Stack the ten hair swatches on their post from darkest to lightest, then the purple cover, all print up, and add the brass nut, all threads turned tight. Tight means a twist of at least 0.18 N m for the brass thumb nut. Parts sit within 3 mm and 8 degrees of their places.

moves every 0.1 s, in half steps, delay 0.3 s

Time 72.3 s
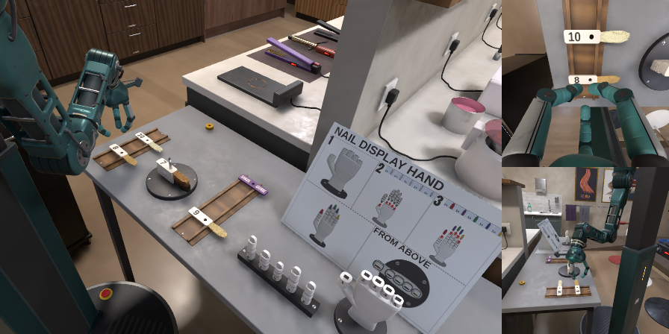C541 R416648456500600500533500406027t500486653i513507652m468519653e420608376

R498574501
R500556500
R500534500
R500516500
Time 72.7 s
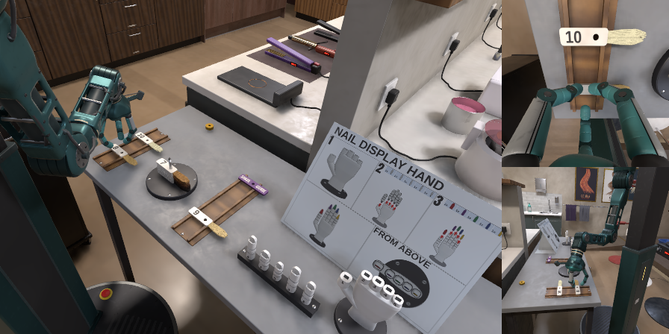C541 R416662457500600499533499406027t500486653i513507652m468519653e420608375

hold
hold
hold
Rm510494500
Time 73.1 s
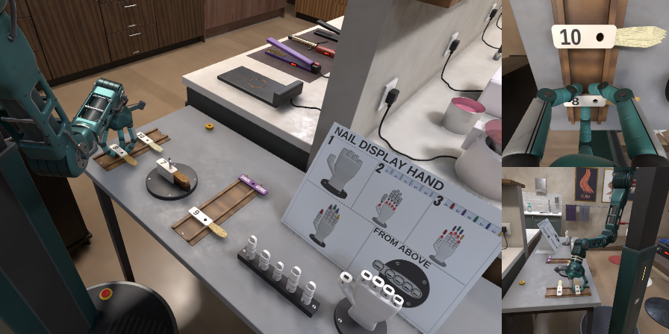C541 R416669457500600500533500406027t500486653i513507652m468519653e420608375

hold
hold
Rt500500499m509495499
Ri499499500m512493497
Rt500500498m515491496
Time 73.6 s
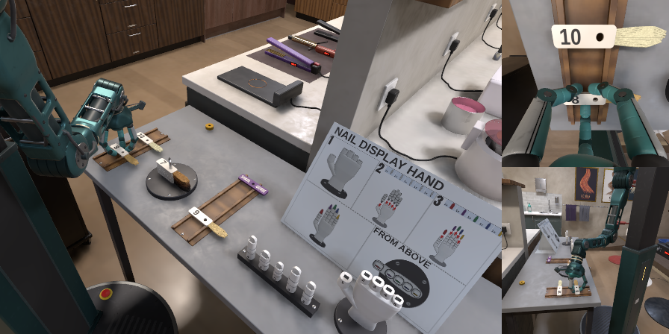C541 R416669457500600500533500406023t500486653i513507653m473515653e420608375

Rt500501498i498499499m517490493
Rt500503498i497498499m519489492
Rt500504499i496498498m518490492
hold
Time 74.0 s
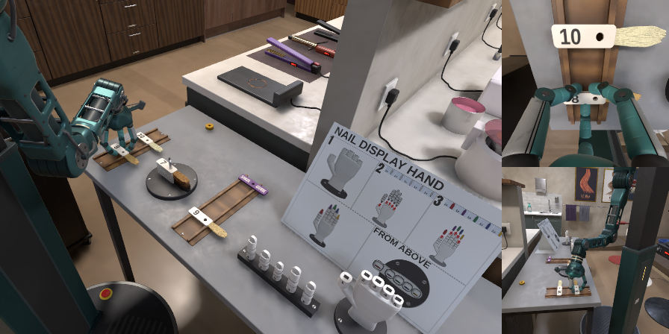C541 R416668457500600500533500406023t500485652i513508653m475514654e420608375

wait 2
R500482500
R502460499
R507434496
R516414489
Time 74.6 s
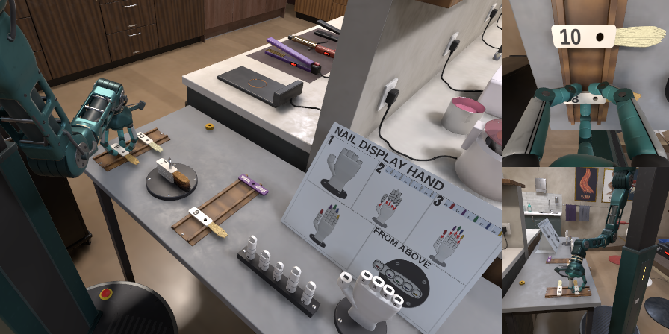C541 R416668457500600500533500406022t500485652i513507653m476514654e420608375

R535416477
R554430465
R572454456498500501500
R582476451
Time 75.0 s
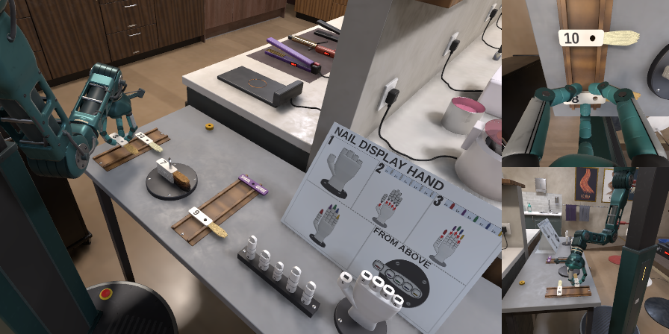C541 R417655456500600500533500406022t500485652i513507653m476514654e420608374

R587492447
R589502447498502501500
R586506446
R583506449
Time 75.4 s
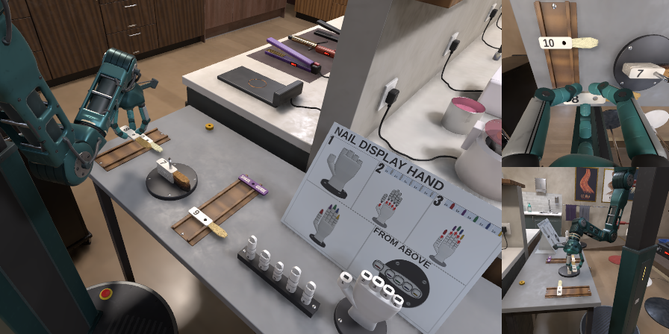C541 R432644447499600500533500405022t500485652i513507653m476514654e423609370

R572504456498500499500
R555504467
R530502483
hold
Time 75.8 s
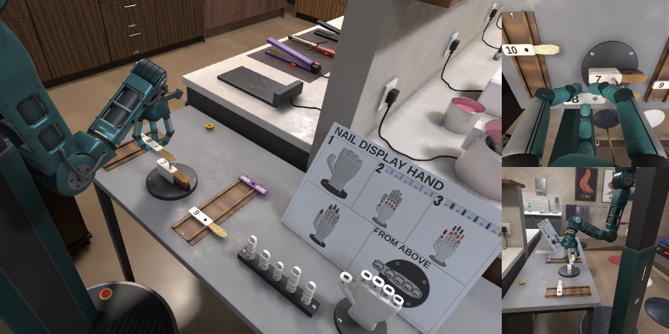C541 R451645435499600500532500405022t500485652i513507653m476514654e425610366

R500500500
hold
R500502500
R500510500498500501500
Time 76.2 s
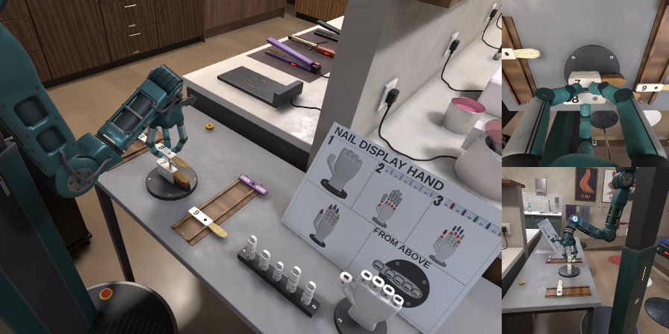C541 R459645431499600499532499405022t500485652i513507653m476514654e427610365

R500518500496502501500
R500522500
R500524500
R499534498
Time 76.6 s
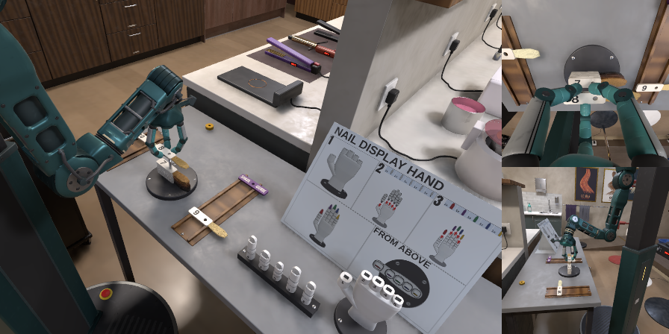C541 R459646431499600498532499405022t500485652i513507653m476514654e427610366

R500542500
R503536503
R504522505
R503510503
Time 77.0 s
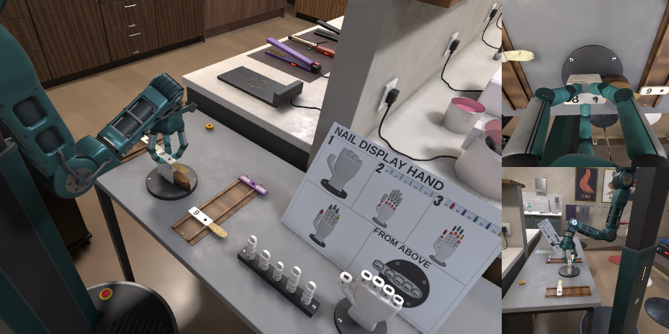C541 R459652431499600497531497405022t500485652i513507653m476514654e426610365

R503502503
hold
hold
Rt500501501i499499500m489506500
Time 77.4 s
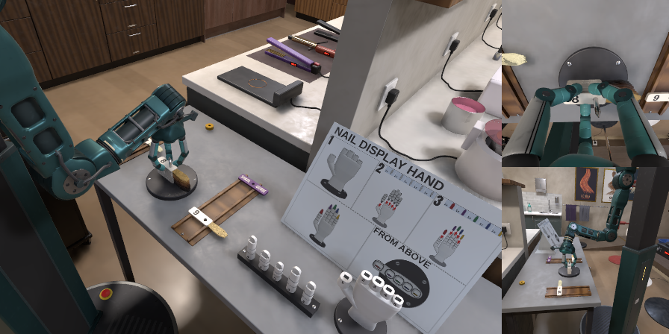C541 R459658431499600497531497405022t500485652i513507653m476514654e426610364

Rt500502501m488507500
Ri498499500m489506499
Rt500501500i499500500m493504499
Rt500499499m500500499
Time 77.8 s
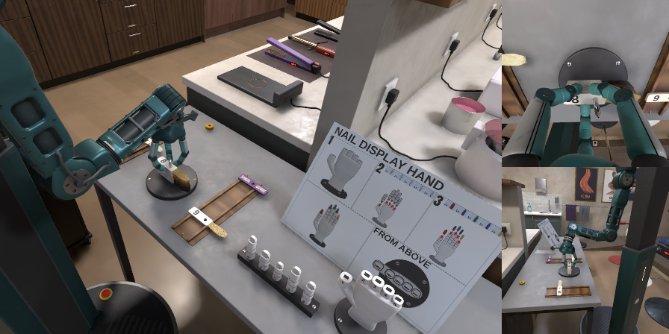C541 R459658431499600497531498405024t500486653i512507653m472516654e426610364

Ri501500500m503498500
Rm504498500
hold
hold
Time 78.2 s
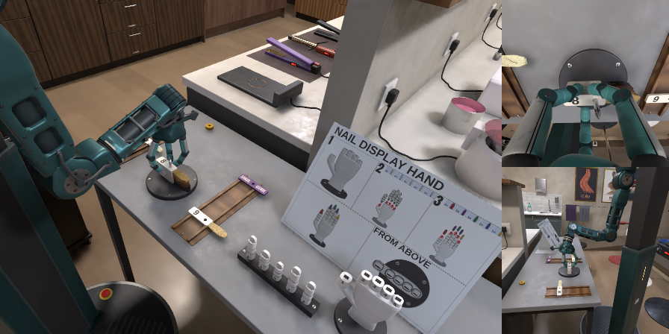C541 R459658431499600497531498405028t500487653i511507653m464521653e426610364

R500486500
R504470499
R522460483
R543458462
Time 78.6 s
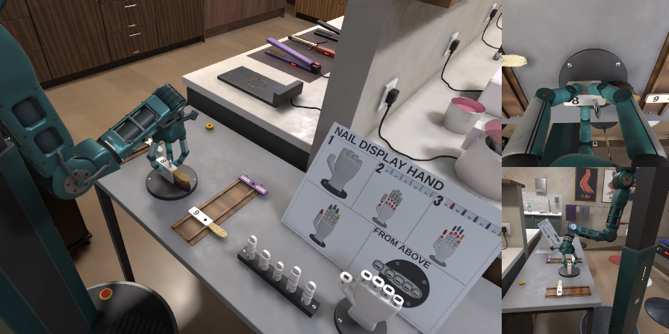C541 R459657431499600497531498405027t500486652i512507653m468519653e426610364

R558472443
R567490430
R565500423500498500500
R559500418502498499500
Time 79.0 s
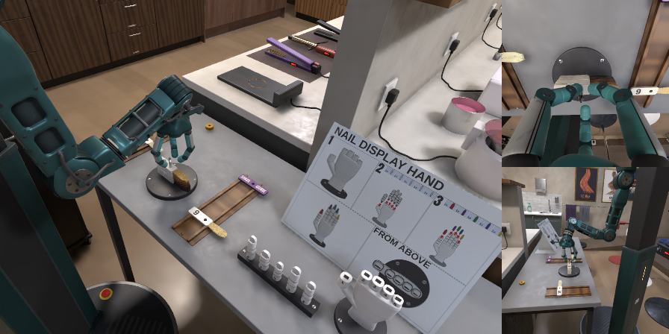C541 R466649426499600498531498405027t500486652i512507653m468519653e428610365

R554500415501498498500
R550500416501498498500
R541502427
R532502445
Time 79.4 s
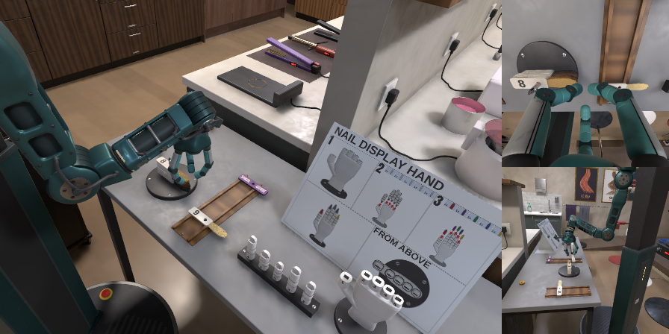C541 R480648408499600499532500405027t500486652i512507653m468519653e430610362

R518500470
hold
hold
R499500502500500500500
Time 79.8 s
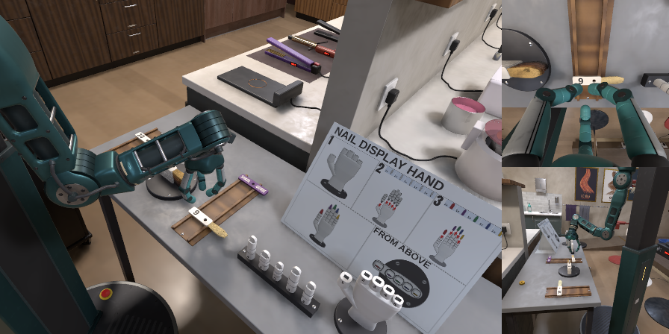C541 R488649394500600500533500405027t500486652i512507653m468519653e433609360

hold
R502506499
R502534499500498500500
R500562500
